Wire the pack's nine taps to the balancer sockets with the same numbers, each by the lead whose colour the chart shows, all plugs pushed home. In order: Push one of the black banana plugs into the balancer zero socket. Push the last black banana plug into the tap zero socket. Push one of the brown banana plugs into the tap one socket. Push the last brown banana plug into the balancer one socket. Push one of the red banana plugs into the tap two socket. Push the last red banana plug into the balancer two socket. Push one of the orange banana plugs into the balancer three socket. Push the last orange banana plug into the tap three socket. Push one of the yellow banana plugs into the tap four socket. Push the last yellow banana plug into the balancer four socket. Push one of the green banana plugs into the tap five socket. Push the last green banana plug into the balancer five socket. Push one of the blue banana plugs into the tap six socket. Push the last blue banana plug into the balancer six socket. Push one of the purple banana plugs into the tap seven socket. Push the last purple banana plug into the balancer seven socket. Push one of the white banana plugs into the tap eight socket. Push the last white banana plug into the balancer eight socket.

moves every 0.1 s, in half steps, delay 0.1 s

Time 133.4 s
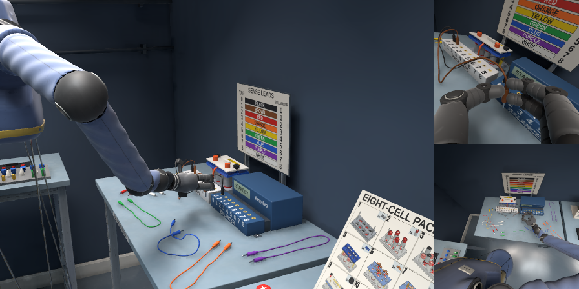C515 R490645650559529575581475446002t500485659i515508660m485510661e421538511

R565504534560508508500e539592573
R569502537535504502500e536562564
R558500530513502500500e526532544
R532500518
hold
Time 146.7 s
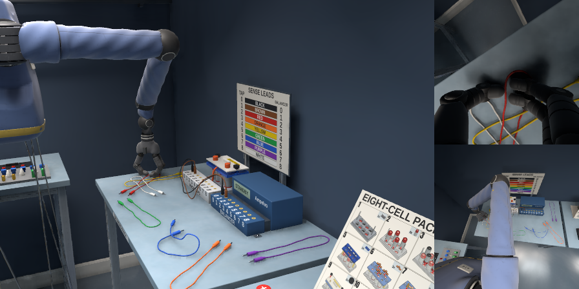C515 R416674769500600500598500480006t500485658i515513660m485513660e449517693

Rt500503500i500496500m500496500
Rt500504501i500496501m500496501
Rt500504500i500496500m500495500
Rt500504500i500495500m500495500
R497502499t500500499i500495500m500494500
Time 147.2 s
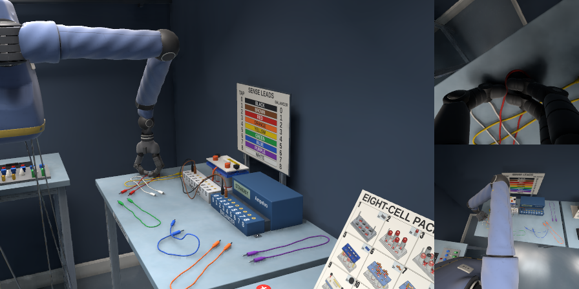C515 R416674769500600500598500480000t500489659i515508660m485508661e449517693

Ri500498500m500498500
Rt500505497i500497498m500496498
R496502499t500512494i500493495m500492495
R496498499t500516490i500489493m500489492
R496496499t500514491i500490494m500489493
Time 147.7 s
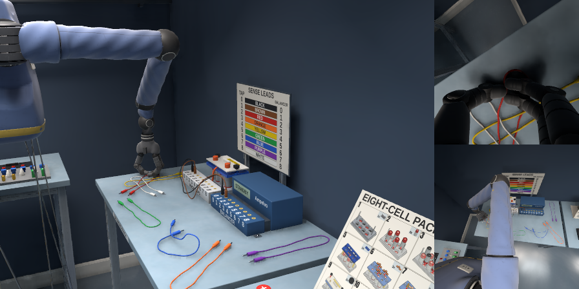C515 R416674769500600500598500480000t500490658i515506660m485505660e449517693

R496494501i500489494
R499492503
R499486504
R500476506
R500464513
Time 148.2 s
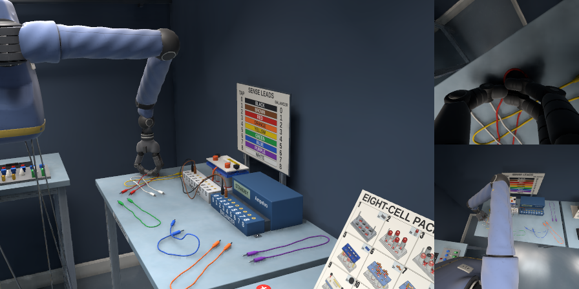C515 R416672769500600500598500480000t500491658i515506660m485505659e449515693

R502450516
R506434521
R506420523
R506410523
R504404522
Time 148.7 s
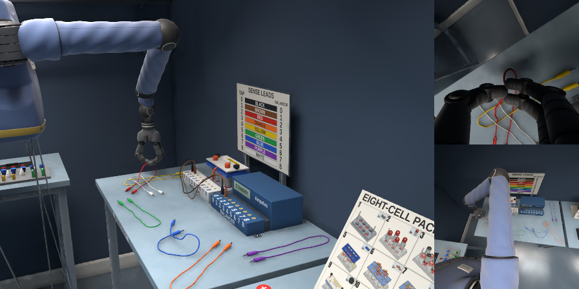C515 R418656774500600500598500480000t500491658i515506660m485505659e449503692

R504400522
R503398520
R502396516
R501394515
R501394510
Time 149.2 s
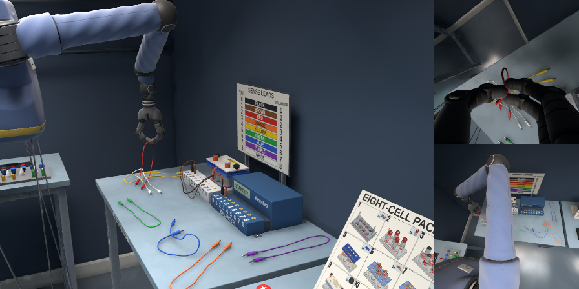C515 R419632778500600500598500480000t500491658i515506660m485504659e448488690

R501394508
R499394504
R496394499
R495394498
R495396491
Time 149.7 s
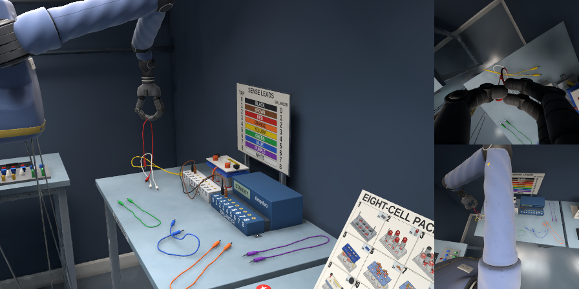C515 R419602780500600500598500480000t500491658i515506660m485504659e446467684

R493398487
R490406484e487438475
R489416481
R487430477
R489448474
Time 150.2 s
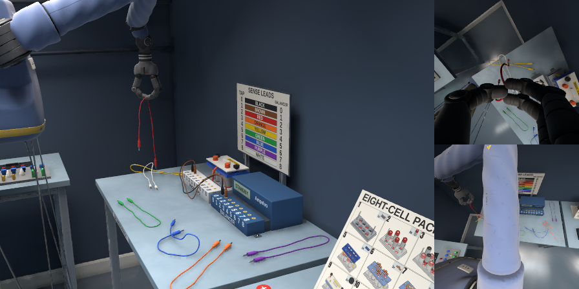C515 R418578775500600500598500480000t500491658i515506660m485504659e444451675

R490466478
R494484489
hold
hold
hold
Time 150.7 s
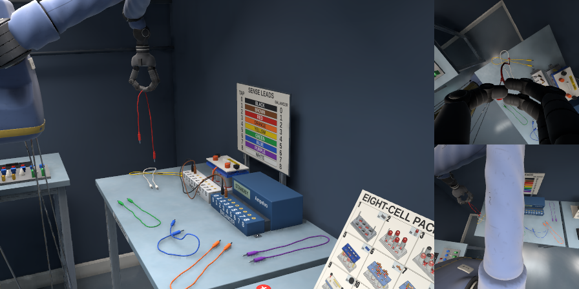C515 R417572771500600500598500480000t500491658i515506660m485504659e444448672

hold
R496496499
R496496499
R494498500
hold
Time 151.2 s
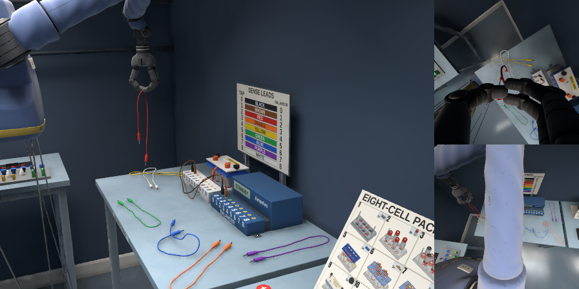C515 R416572771499600500598500480000t500491658i515506660m485504659e444448672

hold
hold
hold
hold
hold
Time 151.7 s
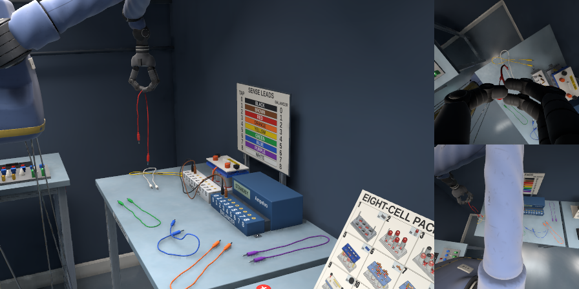C515 R416572772499600500598500480000t500491658i515506660m485504659e444448673

hold
hold
hold
hold
hold
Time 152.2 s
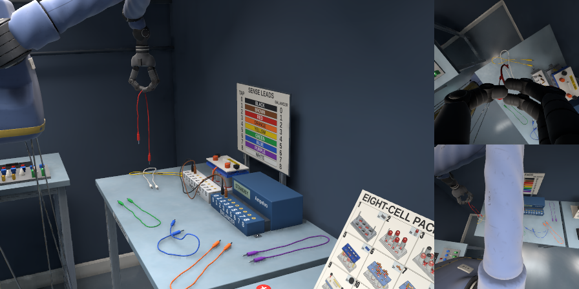C515 R416572771499600500598500480000t500491658i515506660m485504659e444448673

hold
hold
hold
hold
hold
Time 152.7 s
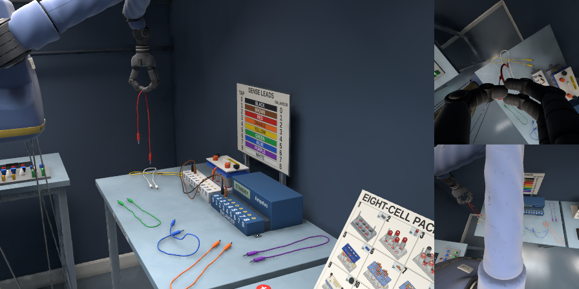C515 R416572771499600500598500480000t500491658i515506660m485504659e444448673

hold
hold
hold
hold
hold
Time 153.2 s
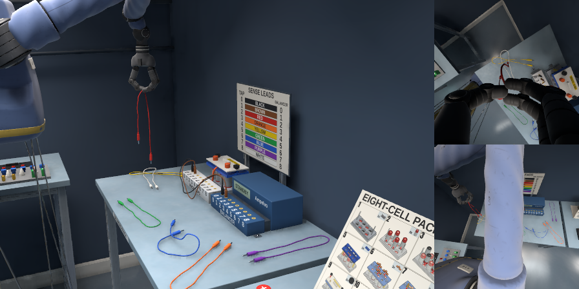C515 R416572771499600500598500480000t500491658i515506660m485504659e444448673

hold
hold
hold
hold
hold
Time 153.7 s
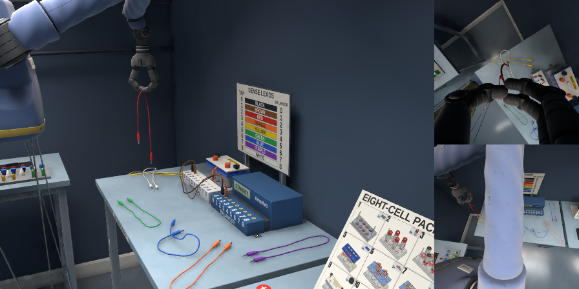C515 R416572771499600500598500480000t500491658i515506660m485504659e444448673

hold
hold
hold
hold
R506496476499506498500
R515494452499514498500
